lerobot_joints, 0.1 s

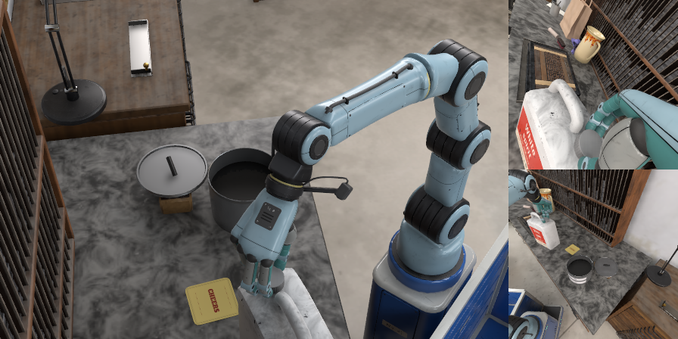R joints -79 -4 13 73 10 62 -17, 322 599 265, 1 -1 -100, -7 100 -1, 38, tips 17 28 148, 28 84 149, 8 84 149, -11 49 69, -26 49 62. Camera -149 1245 1378, 42 -54 -72, -80 -60 -2
{"j1.pos": -78.7, "j2.pos": -3.9, "j3.pos": 13.4, "j4.pos": 73.0, "j5.pos": 10.0, "j6.pos": 62.2, "j7.pos": -17.4, "grip.pos": 33, "thumb_x.pos": 17.0, "thumb_y.pos": 27.9, "thumb_z.pos": 147.8, "index_x.pos": 28.0, "index_y.pos": 83.9, "index_z.pos": 149.3, "middle_x.pos": 7.5, "middle_y.pos": 83.7, "middle_z.pos": 148.8, "ring_x.pos": -11.3, "ring_y.pos": 48.5, "ring_z.pos": 68.9, "little_x.pos": -25.5, "little_y.pos": 48.6, "little_z.pos": 61.7}

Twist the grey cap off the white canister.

{"j1.pos": -76.7, "j2.pos": -2.7, "j3.pos": 13.0, "j4.pos": 71.6, "j5.pos": 16.8, "j6.pos": 65.1, "j7.pos": -28.6, "grip.pos": 20, "thumb_x.pos": 21.6, "thumb_y.pos": 66.9, "thumb_z.pos": 133.9, "index_x.pos": 25.3, "index_y.pos": 61.2, "index_z.pos": 142.4, "middle_x.pos": 7.1, "middle_y.pos": 64.6, "middle_z.pos": 141.7, "ring_x.pos": -12.3, "ring_y.pos": 49.4, "ring_z.pos": 67.6, "little_x.pos": -25.2, "little_y.pos": 48.7, "little_z.pos": 61.3}
